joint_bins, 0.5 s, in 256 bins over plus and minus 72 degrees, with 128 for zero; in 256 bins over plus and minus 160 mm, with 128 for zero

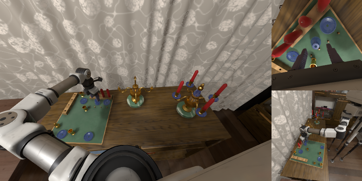R joints -58 95 102 90 84 79 19, 782 131 870, -1 -1 -100, -76 -65 1, 56. Torso joints 656. Base. Camera 247 -23 1447, 66 -20 -73, -29 -96 0

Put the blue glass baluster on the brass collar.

129 125 130 126 130 126 129 129 128 128 128 128
